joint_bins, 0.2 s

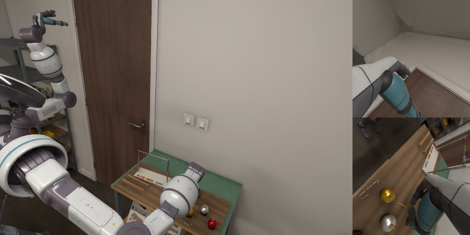R joints 34 75 -10 94 88 -69 -94, 640 -645 113, 40 -40 -83, 9 91 -40, 0, tips 24 42 133, 27 69 136, 9 55 82. L joints 110 21 5 115 -9 -91 67, 591 453 985, 99 -5 12, 0 -92 -40, 119, tips 21 14 152, 30 -130 154, 6 -130 154. Torso joints 478. Base. Camera -164 -983 1016, 76 48 -43, 56 -82 7

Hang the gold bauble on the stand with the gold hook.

96 153 138 143 135 168 139 0 128 128 128 128 128 128 128 128 128 129 128 128 128 128 128 128 255 128 128 128 128 128 128 128 128 128 127 128 128 128
